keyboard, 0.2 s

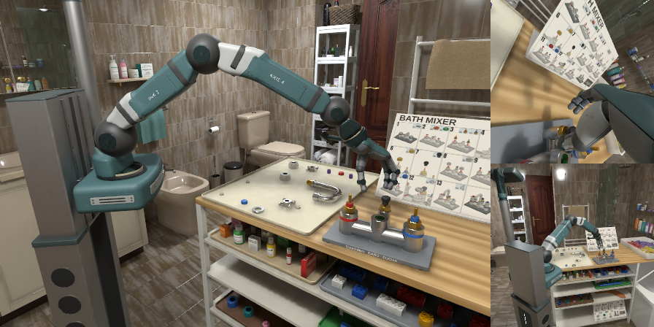R 342 349 826, 5 97 -24, 98 0 20, 55, tips 15 12 124, 24 81 125, 6 82 125. Base. Camera 1359, -1 31 95, 100 4 0

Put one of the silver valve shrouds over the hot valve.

> a12 f5 w45 i1 q2 x1
